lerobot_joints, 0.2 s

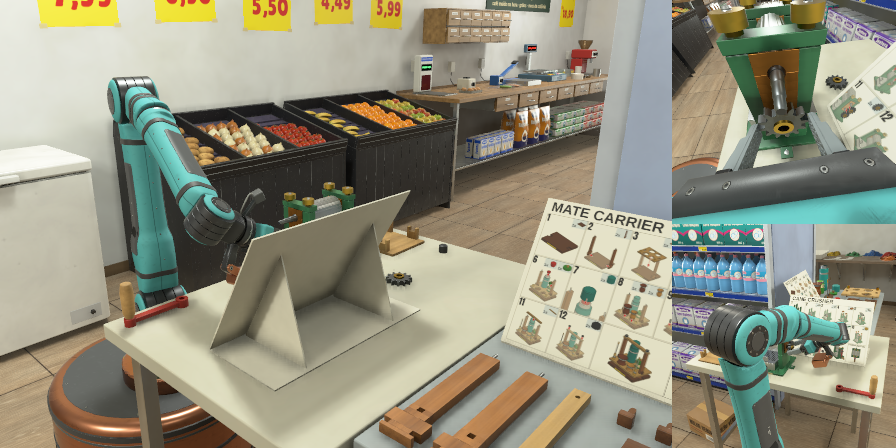R joints 28 -12 128 61 86 54, 507 -20 926, 28 84 -47, 96 -25 13, 65. Base. Camera 1225 -1089 1401, -45 83 -31, 88 48 0
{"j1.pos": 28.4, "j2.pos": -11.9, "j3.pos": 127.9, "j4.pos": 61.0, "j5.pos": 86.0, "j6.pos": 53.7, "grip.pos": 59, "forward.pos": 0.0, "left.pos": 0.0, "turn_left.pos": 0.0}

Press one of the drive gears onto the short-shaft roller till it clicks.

{"j1.pos": 26.9, "j2.pos": -12.2, "j3.pos": 128.2, "j4.pos": 61.6, "j5.pos": 84.9, "j6.pos": 54.4, "grip.pos": 50, "forward.pos": 0.0, "left.pos": 0.0, "turn_left.pos": 0.0}
